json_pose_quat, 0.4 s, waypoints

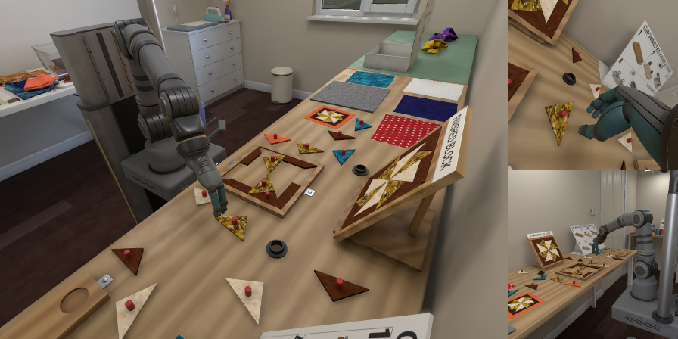R 478 -177 75, 2 -1 -100, 87 -49 3, 24, tips 13 21 105, 18 58 106, 3 58 105. Base. Camera 782 -443 462, -48 64 -60, 82 57 -5
{"arm": {"position": [0.478, -0.177, 0.075], "rotation": [0.011, 0.863, 0.504, 0.007], "gripper": 0.024, "thumb": [0.013, 0.021, 0.105], "index": [0.018, 0.058, 0.106], "middle": [0.003, 0.058, 0.105]}, "base": [0.000, 0.000, 0.000]}

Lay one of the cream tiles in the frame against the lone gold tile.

{"arm": {"position": [0.468, -0.340, 0.070], "rotation": [0.006, 0.947, 0.322, 0.000], "gripper": 0.025}}
